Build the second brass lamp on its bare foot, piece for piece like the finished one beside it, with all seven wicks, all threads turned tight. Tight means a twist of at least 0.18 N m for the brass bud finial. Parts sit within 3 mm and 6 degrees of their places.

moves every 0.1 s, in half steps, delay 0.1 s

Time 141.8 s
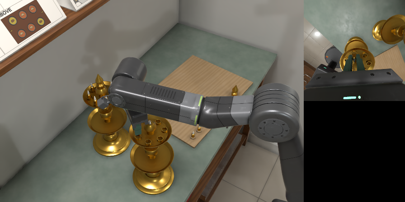C545 R479700416501600500466500594012e561635373

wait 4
R504498501
hold
hold
hold
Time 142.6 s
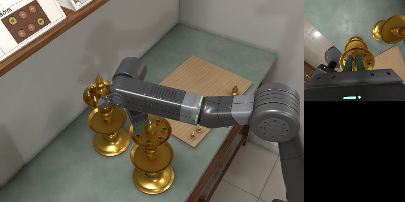C545 R480700416500600500466500594012e561635373

R502510500
R502518500
R503518497
R503514497
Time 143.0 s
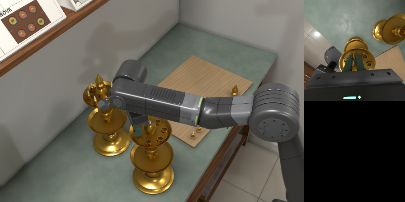C545 R479703416501600500466500594012e561635373

R502512500
R502510500500500500510
R502506500
hold
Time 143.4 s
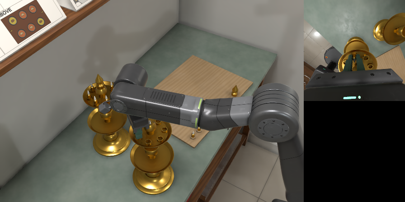C545 R480706416501600500466500594012e561635373

hold
hold
hold
R502476500
R504452501
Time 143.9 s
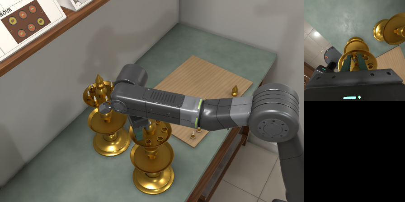C545 R480705416501600500466500594022e561635373

R512444507
R519450518500502500500
R533462533
R544472544500502500500
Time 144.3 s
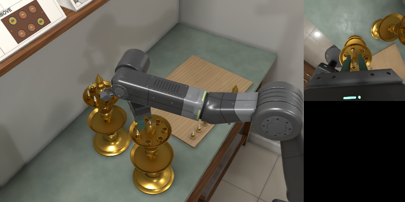C545 R482694419500600500467500594022e563634373

R559474559500504500500
R569476569500504500500
R575482576500504500500
R575492576500504500500
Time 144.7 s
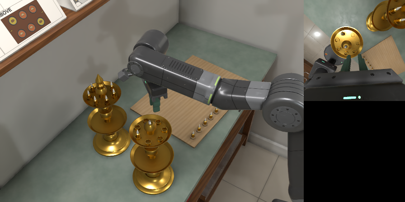C545 R496689433500600500469500595022e569632377

R573506574500504500500
R570520573502504500500
R570534571502504500500
R567546568502504500500
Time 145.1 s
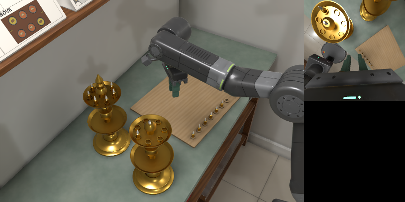C545 R512692450500600500472500596022e575630382

R564554564502504500500
R561558563500504500500
R561558561500504500500
R561558561
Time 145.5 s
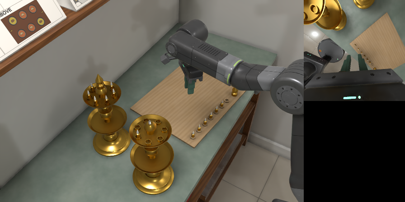C545 R526704465500600499475501597022e578631389

R561558561502504500500
R561560563
R561558563502504500500
R561558561
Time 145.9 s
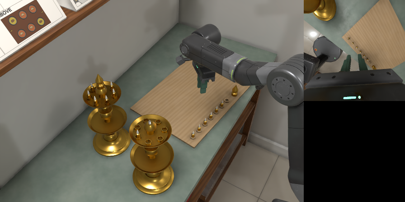C545 R539718479500600500477500597022e580634398

R561558561502504500500
R561558561500504500503
R561558561500504500500
R560558559
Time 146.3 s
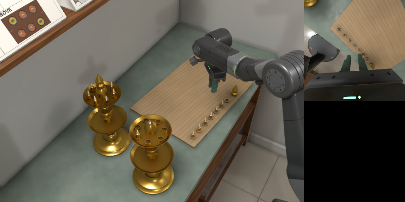C545 R553732493500600499480501598022e581640410

R558560557502502500500
R555566552502504500500
R541572541
R527572526
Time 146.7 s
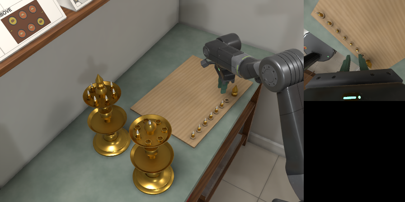C545 R565746506500600499483501598025e583648422

R516560513
R507544502
R502522500
hold
